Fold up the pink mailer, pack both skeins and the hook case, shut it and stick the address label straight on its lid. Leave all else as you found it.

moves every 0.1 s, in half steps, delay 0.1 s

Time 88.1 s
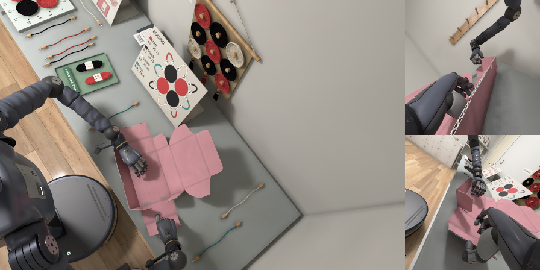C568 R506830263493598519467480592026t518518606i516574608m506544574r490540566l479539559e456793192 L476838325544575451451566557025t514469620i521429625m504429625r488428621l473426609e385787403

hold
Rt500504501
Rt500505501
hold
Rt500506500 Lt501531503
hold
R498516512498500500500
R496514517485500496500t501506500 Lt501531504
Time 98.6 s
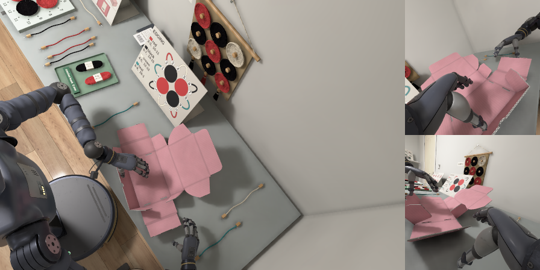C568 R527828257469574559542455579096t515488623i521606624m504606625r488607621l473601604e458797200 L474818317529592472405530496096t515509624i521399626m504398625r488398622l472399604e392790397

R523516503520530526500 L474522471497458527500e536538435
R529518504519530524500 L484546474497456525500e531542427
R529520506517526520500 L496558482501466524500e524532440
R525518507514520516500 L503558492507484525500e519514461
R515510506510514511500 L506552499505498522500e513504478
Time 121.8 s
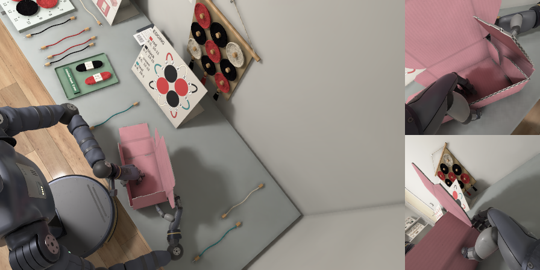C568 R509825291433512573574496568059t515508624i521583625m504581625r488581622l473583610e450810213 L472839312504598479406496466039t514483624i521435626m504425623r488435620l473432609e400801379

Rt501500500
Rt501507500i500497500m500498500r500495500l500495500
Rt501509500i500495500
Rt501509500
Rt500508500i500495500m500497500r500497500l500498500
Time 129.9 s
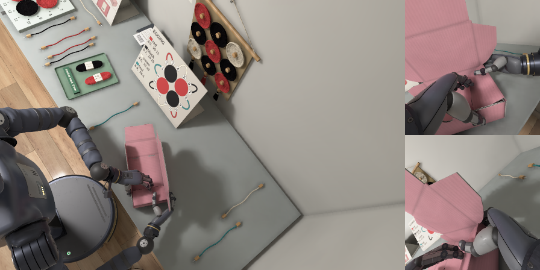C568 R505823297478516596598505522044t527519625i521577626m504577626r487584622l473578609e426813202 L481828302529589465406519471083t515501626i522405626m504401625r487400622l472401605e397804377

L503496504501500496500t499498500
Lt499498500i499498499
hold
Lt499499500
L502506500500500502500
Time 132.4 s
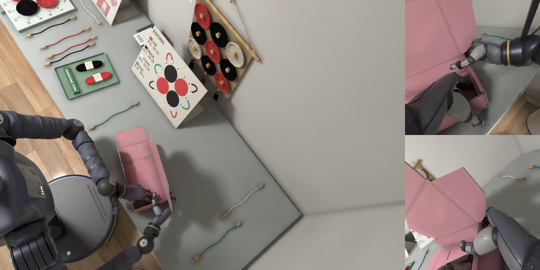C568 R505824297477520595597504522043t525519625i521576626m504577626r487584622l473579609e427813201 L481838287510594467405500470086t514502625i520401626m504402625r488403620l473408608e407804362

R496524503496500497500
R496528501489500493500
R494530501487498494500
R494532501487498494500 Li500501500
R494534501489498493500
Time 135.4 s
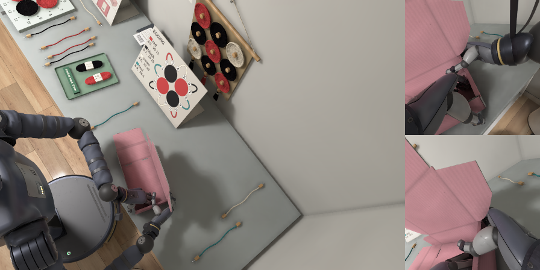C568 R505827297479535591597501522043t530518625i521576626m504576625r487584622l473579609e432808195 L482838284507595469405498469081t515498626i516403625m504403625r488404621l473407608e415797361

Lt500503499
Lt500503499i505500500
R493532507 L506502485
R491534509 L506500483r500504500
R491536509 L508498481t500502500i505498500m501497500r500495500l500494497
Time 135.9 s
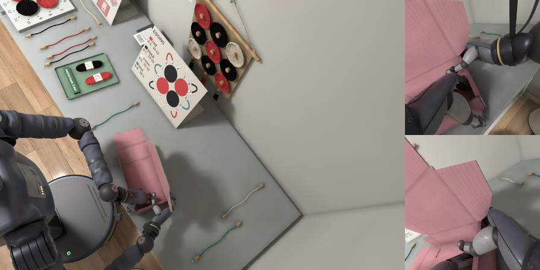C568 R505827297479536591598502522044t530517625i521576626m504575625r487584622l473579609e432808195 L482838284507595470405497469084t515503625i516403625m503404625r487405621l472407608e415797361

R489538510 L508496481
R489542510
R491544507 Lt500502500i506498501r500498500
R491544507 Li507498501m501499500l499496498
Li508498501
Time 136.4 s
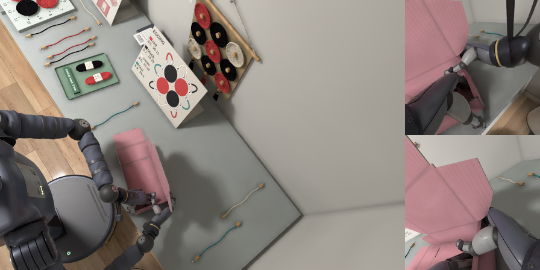C568 R505827297479537590597500522044t534516624i521576626m504575625r487584622l473578609e432808195 L482837283506595469405496469089t515505625i514402625m503402625r487400621l473404607e416797360

Li509498500
R508506499500500502500 L508504499500500502500i510498500
Li511498500
Li510498500
Li509499500
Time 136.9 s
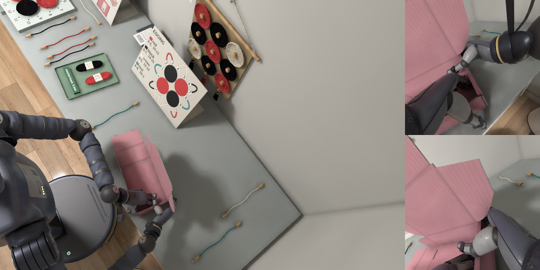C568 R507827296478539590597504522046t528515625i521576626m504575625r487584622l472579609e434806194 L483837283506595470406495467090t515506625i520401625m504401625r489400621l473403606e416797359

Lt500499500
Lr498501501
R497512504 L503500496i507499500
L502494498m499499500r497501501
R495514507 L502490498
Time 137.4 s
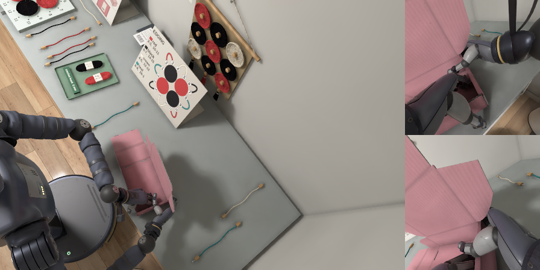C568 R506827296478538590597503522045t527515625i521576626m504575625r487584622l472579609e433807194 L482837284505595471406495467090t515505625i522401626m504401625r489400622l473403606e416797360

R495516509 L505486495
R493516511 L507486491i505499500r501500500
L509488489i504498499
L508490485497504496500
R493516511 L508492485
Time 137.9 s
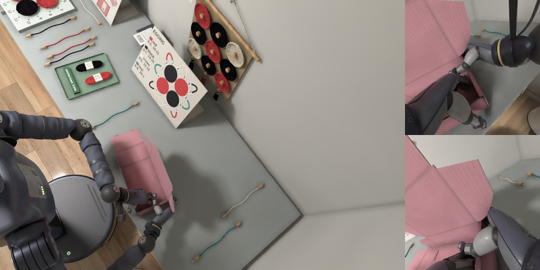C568 R507827296478538590598503522045t527515625i521576626m504574625r487584622l472579609e433807195 L483836283504595470406494467089t515505625i521402626m504400625r487401622l473403606e416796359

L506492485i506497499m501500500
Li507496500
hold
hold
Li508496499
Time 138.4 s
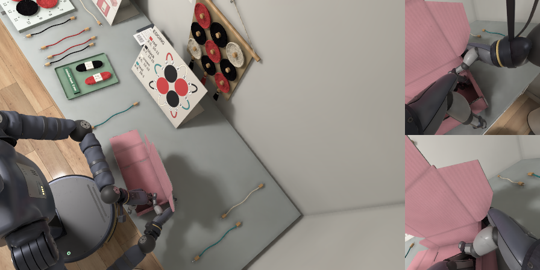C568 R507827296478538590597503523045t526516625i521576626m504574625r487584622l472579609e434807195 L483836283505595470406494466089t515505625i520402626m504401625r487401622l473403606e417796359

R493518511
R493522511 L506496487i509495499
R493528511 Li509495499
R493532511
R493536511
R491538511 Li510495498
R491542511
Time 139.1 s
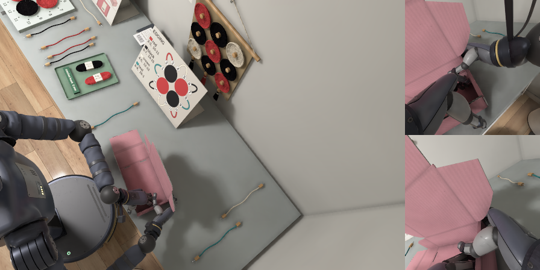C568 R507827296478538590597503522046t528514625i521576626m504574625r487584622l472578609e434807195 L483836283505595471406495466090t515505625i520401626m504401625r487401622l473403606e417796358

R491544511
R491544511t486497500i500507500m500509500l500508501 Li510496499
hold
Rl500506500 Li511497500
Rl500502500
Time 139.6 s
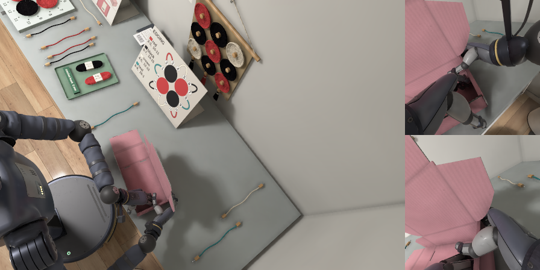C568 R507828296479542588597501523056t533511624i521581626m504581625r487584622l473585610e435806195 L483836283505595470406494466090t515505625i520400625m504401625r487401622l473403606e417796358

Rt482507501i500496500m500497500 Li511498500
Rt482509501i500493500m500491500l500501500 Li511498499m500499500
Rt482512500i500492500m500491500r500499500l500501500
Rt482509500 Lt500501500
hold
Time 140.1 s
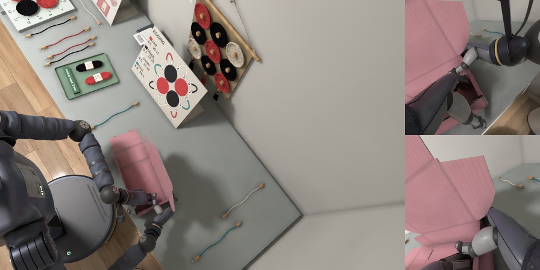C568 R507829296479544587597499524047t534514624i521577626m504576625r487584622l473587609e435806194 L483836283505595471406494465091t515505624i521400625m504401625r487401622l473403606e417797358

Rt485504501l500501500
R491532511t484502501i500502500m500502500r500501500 L507494491t500499500
R495524509t484496501i500507500m500508500r500503500l500502499 L502494498i511499500
R497510506527502508500t484490501i500513500m500513500r500506500l500502499 L498488500
R499494506543502508500t484489501i500512500m500513500r500506500 L496482501i508500500
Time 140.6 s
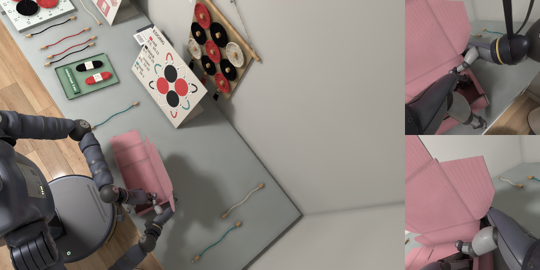C568 R507828296478542588597501524051t533513624i521579626m504579625r487585622l473589609e435806194 L482836284505595470406494466091t515506624i524399625m504400625r487401622l473402606e416797359

R498484502549504508500t484491500 L496476503e507482521
R498478500543502506500t486494500l499504499 L493474509i504501500e514468530
R507474493532502512500t486495499 L490472517i502501500e511470535
R520470483520502517500t487495499 L490470528i498501500e501480534
R530478454512502513500 L490472532i493501500e496486531
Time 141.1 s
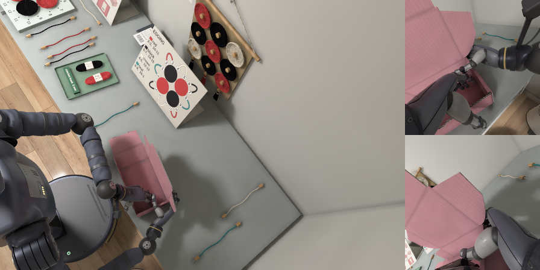C568 R508821296477509597597506522071t513503624i521589626m504589625r487590622l473591609e427813202 L480830286505595469405495468090t515506624i531400625m504401626r487401622l472402606e418792365

R536490419508500499500t502501500 L491476525i493500500
R533498387499490478500t506503501 L494484515i493500500
R524496366490476459500
R516494393489478463500 L500500502
R508498451493488481500
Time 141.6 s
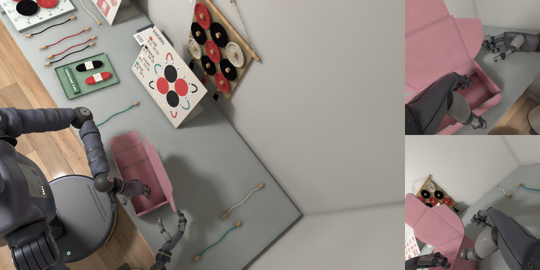C568 R516818269470514594595492532070t514504625i521589626m504589625r487590622l472591608e430810199 L478825291506595469405495469090t515506624i521401625m504400625r487401622l472402606e417790371

R501500492
R498500502500500500500
Rt501498500i500501500m500499500r500499500l500499500 Lt500499500i500501500r500499499l500501501
Rt501502500i500497500m500495500r500495500l500495501 L498482500t500495500i500506500m500509500r500508499l500505502
L497454504m500510500r500510500l500504502
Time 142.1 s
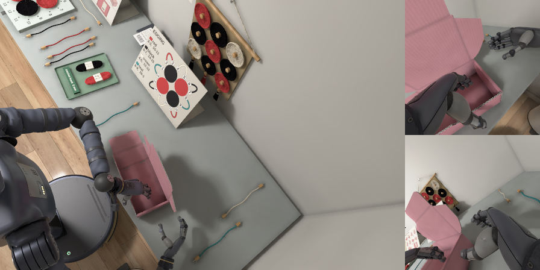C568 R516818266468517593593488534070t515504625i521589626m504589625r487589622l473590609e432809197 L478825291506595469405495468089t515505624i521402625m504401625r487400622l472403606e417790371

L493438511t500495500i500505500m500505500r500505500l500502501
Rt500502500i500497500 L492436517t500496500i500505500m500503500r500503500l500503501
R477498507488492485500t500503500 L486458548495494495500t500495500e484486545
R441492514469478464500 L480492589488484483500t500495501m500502500e434510583
R422484522455472450500t500503500i500499500m500498500 L473512617483480478500t500483500i500508500m500506499e398524600
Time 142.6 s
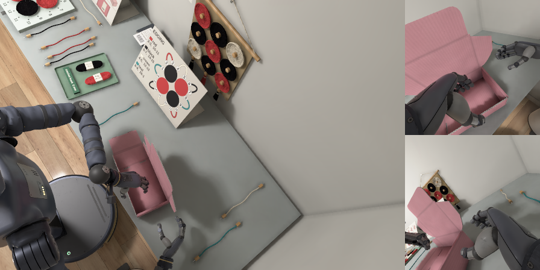C568 R512819266465526590590484540062t515508625i521584626m504585625r487585622l472587609e431809196 L476812299510594467406498465072t515497625i521410625m504410626r487410621l473409608e417786376

R423478528452470446500t501516498i500492499m500495499 L468518623483482480500t500495500i500504500m500502500e382520597
R435478529453470448500t500504500i500498500m500498500e509448444 L468518621486484484500t501487499i500507500m500504500e376508587
R449484529451470450500t500497500i500502500m500502500e526442450 L467518617488484487500t500509499i500495500m500497500e375494577
R459488538451468450500 L473520617486486488500e372484568
R468486549453466450500 L482522619484488486500e374476557
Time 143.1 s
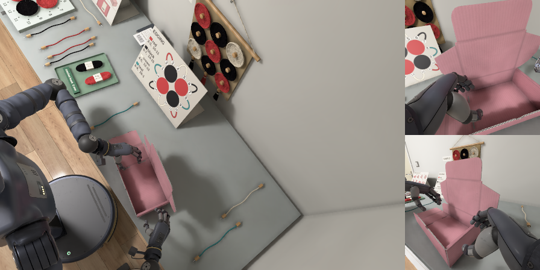C568 R494816274472582551558472577058t515511625i521583626m504584625r487585622l472587609e434794181 L468816335533584457414507449065t515492624i521412625m504412625r487410621l472409608e379788405

R472488564453466450500 L504522619486492486500e401470542
R474494578453468450500e596482538 L535524610488496487500e443472526
R477506588453470448500e589522577 L560524601493498491500e486478514
R478518594455470448500e580550612 L573524595495496495500e515482508
R484542573468478460500e540550591 L582526586493492495500
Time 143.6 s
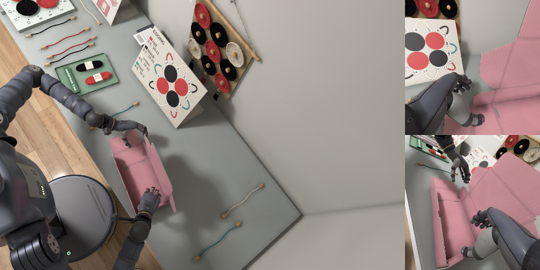C568 R489816291504600508525491596060t515510625i521584626m504585625r487585622l472587609e454790189 L477821362542577452417511445070t515496624i521411625m504411625r487410621l472409608e366782411

R491574536485490480500e495536537 L590528573491488493500
R495592505 L585526545489486491500
R499588496 L571520517487484490500
R501570496 L545516502491488491500
R500548500 L518508500
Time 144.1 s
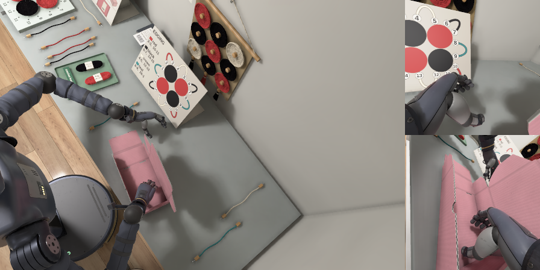C568 R488836298517598498517499599060t515510625i521584626m504585625r487585622l472587609e455800200 L498828375553568449425510435070t515496624i521411625m504411625r487410621l472409608e377785407

R503528504
R511526505 L502500498500498500500
R521528507500500502500
R534530510t500506500i501505500
R538534509t498509500
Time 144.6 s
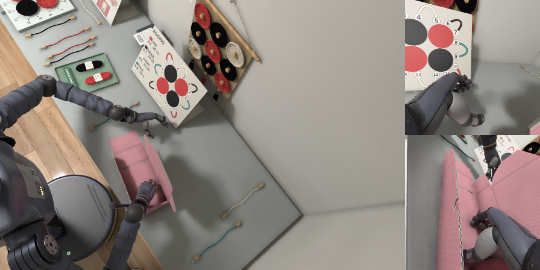C568 R490839300517598499517498599067t519501624i521580625m504585625r487585622l472587609e455801202 L498828375555567450426511433070t515496624i521411625m504411625r487410621l472409608e378788405

R535538507t497512501i500501501m500498500
R525540503t497522500i499496501m500495500
R518540500t498532498i499491500m500493499
Rt499535497i499491499m500494499
Rt499530497i499494499m500497499
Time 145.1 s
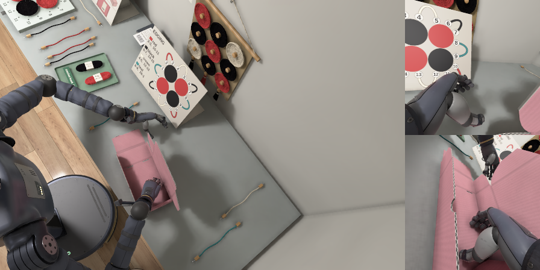C568 R493838302517599499517498599059t516504624i521577625m504579625r487585622l472587609e457802205 L498828375555567450426511433070t515496624i521411625m504411625r487410621l472409608e378788404

R511542494t500521498i499498500m500501500
Rt500515499i500502500m500504500
Rt500510500i500504501m500504501
Rt500507500i500505501m500504501 L510506503
Rt500505500i500506501 L515508504
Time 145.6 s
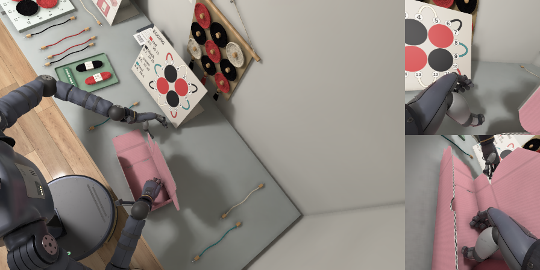C568 R494839302518598498517499599053t515510624i521575624m504581625r487585622l472587609e457802205 L498828375555567450426511433070t515496624i521411625m504411625r487410621l472409608e378788405

Rt500504500i500507501m500502500
Rt500503501 L510506503
Rt500503501i500508501
hold
Rt500502501i500509501 L506506501
R505540493m500501500 L496506497
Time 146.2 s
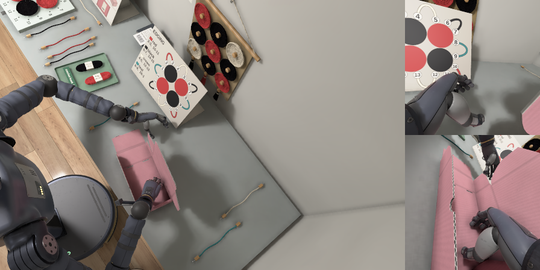C568 R494839302518598498517499599055t515509624i521575624m504583625r487585622l472587609e457802205 L499828375555567450426511433070t515496624i521411625m504411625r487410621l472409608e379788404

R503540492 L483506490
R499540490 L493508475500498500500
R496540488 L515510458500494500500
L500510452500486502500e499542466
R499540492 L466506460501476504500e474544469
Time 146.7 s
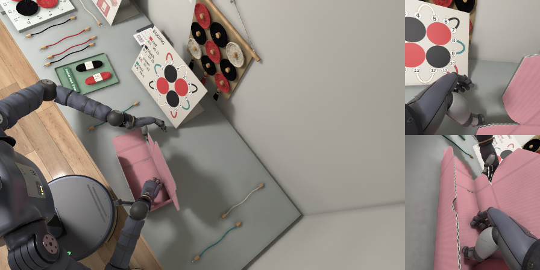C568 R493839302518598498517498598054t513512624i520578624m504584625r487585622l472587609e456802204 L497829367557567453430511430070t515496624i521411625m504411625r487410621l472409608e377795400

L446504461503466504500e464552460
L448504455503458504500
L460504443499450506500
L477504430497442510500
L496504428495440511500e564554378
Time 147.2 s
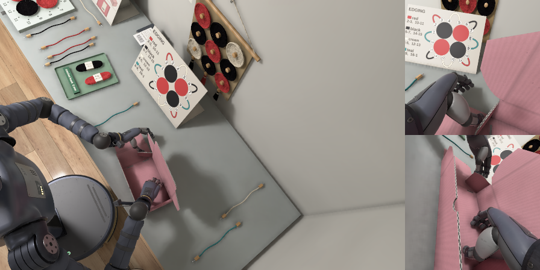C568 R493839301519598498517498598054t513512624i519578624m504584625r487585622l472587609e456802204 L484830357567570476459509409069t515494624i521411625m504411625r487410621l472409608e372807387

L515506429495442509500t500502501e578536375
L527506444495448505500t500503501e578518387
L533504461496454503500e570502406
R501540494 L536504481498464502500t501502500
L535504493496474501500e549484461
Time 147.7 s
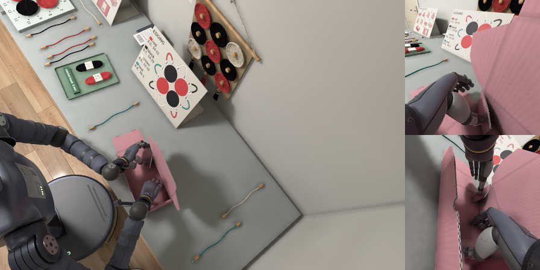C568 R493839301519598498517498598054t513512624i519579624m504584625r487585622l472587609e456802204 L488830344568573507506504400071t514496625i521411625m504411625r487410621l472409608e389816357

L526504501498488500500e533484494
L512502502502502502500t502500499e513490518
L486496514510530503500e470500563
L455488526518558502500e424502611
L438484549526578501500e370500632
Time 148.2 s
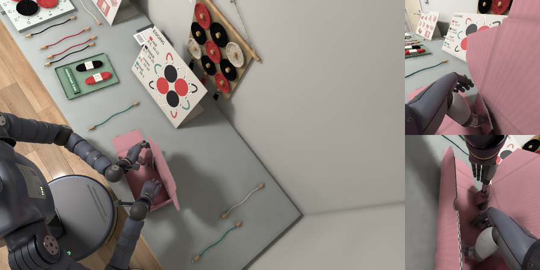C568 R493839301518598498517498598054t513513624i520579624m504584625r487585622l472587609e456802204 L488829345568573506499508400072t515497624i521411625m504411625r487410621l472409608e394813359

L436482565532590496500t500499500e333488625
L434482563533592492500e321466613
L430484554533588488500e344426616
L427488524530580486500
L420494489526570486500
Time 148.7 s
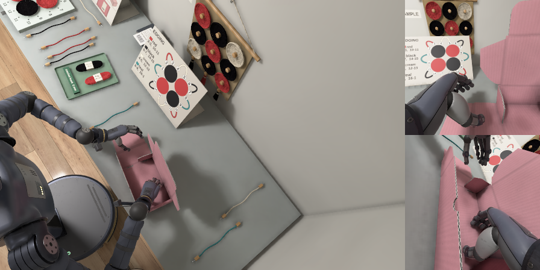C568 R493839301519598498517498598054t513512624i519579624m504584625r487585622l472587609e456802204 L468823358564572473431537437071t515496624i521411625m504411625r487410621l472409608e354805392

L426502457521554489500
L441508437515536492500
L473508437509522495500
L509506446505512495500
L538504471504506497500e542518494
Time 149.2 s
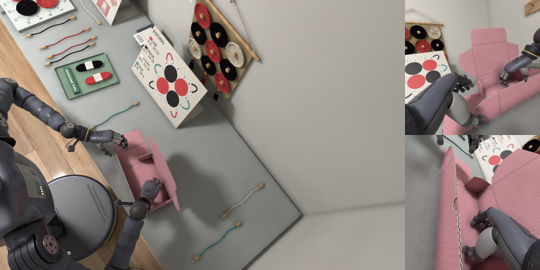C568 R493839301519598498517498598054t513512624i519579624m504584625r487585622l472587609e456802204 L453823345557572461418551474071t515496624i521411625m504411625r487410621l472409608e338794400

L556504499e553506507
L566502513500504502500
L570502509498506502500
L573502490500510500500t500499501
L572504466500516500500
